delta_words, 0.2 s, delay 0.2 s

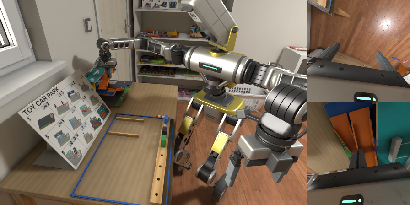R -279 460 1090, 2 99 17, -99 0 14, 3. L 244 372 278, 0 100 0, 99 0 11, 110. Base. Camera 613, 1 51 86, 100 -2 0

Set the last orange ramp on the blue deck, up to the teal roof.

R right 1 down 6 near 2 tipaway 0 close 3 L right 0 B500500500
